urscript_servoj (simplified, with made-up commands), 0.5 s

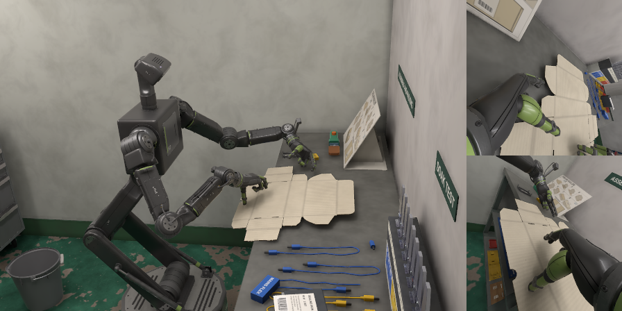R joints 25 28 -43 117 37 -57 5, 436 -1 22, 19 26 -95, 61 73 32, 96, tips 15 -12 123, 24 106 124, 6 106 125, -10 40 66, -21 39 60. L joints 44 24 -2 48 81 -78 26, 618 237 63, -11 -97 -21, -89 1 45, 96, tips 15 12 123, 24 -106 124, 6 -106 125, -9 -40 67, -21 -39 60. Torso joints 370. Base. Camera 780 -1768 992, -21 89 -40, 98 20 -7
right: servoj([0.4405, 0.4811, -0.7519, 2.0476, 0.6476, -1.0030, 0.0883])
right: rq_move(0)
right: set_thumb([0.015, -0.012, 0.123])
right: set_index([0.024, 0.106, 0.124])
right: set_middle([0.006, 0.106, 0.125])
right: set_ring([-0.010, 0.040, 0.066])
right: set_little([-0.021, 0.039, 0.060])
left: servoj([0.7698, 0.4260, -0.0342, 0.8449, 1.4194, -1.3635, 0.4499])
left: rq_move(0)
left: set_thumb([0.015, 0.012, 0.123])
left: set_index([0.024, -0.106, 0.124])
left: set_middle([0.006, -0.106, 0.125])
left: set_ring([-0.009, -0.040, 0.067])
left: set_little([-0.021, -0.039, 0.060])
set_torso([0.370])
set_base([0.000, 0.000, 0.0000])

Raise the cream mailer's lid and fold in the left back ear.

right: servoj([0.2867, 0.5483, -0.7315, 1.9950, 0.6694, -0.6192, -0.0318])
right: set_index([0.024, 0.106, 0.125])
right: set_middle([0.006, 0.105, 0.125])
left: servoj([0.7713, 0.4028, -0.0214, 0.8061, 1.4299, -1.3338, 0.4307])
left: set_ring([-0.009, -0.040, 0.066])
left: set_little([-0.021, -0.040, 0.060])
